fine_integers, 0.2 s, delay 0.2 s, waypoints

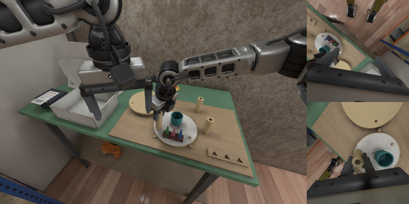R 453 -112 121, 15 9 -99, 51 -86 0, 29. L 341 10 282, 0 0 -100, 0 100 0, 110. Base. Camera 123 -18 483, 75 -16 -64, -21 -98 0
45283,-11238,12147,-29759,-8105,-2568,2920,34102,995,28157,-7,-31414,4,11000,0,0,0

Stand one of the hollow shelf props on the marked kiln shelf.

45283,-11238,10347,-29768,-8190,-2597,16,34182,1083,28123,-7,-31415,4,11000,-1,0,10
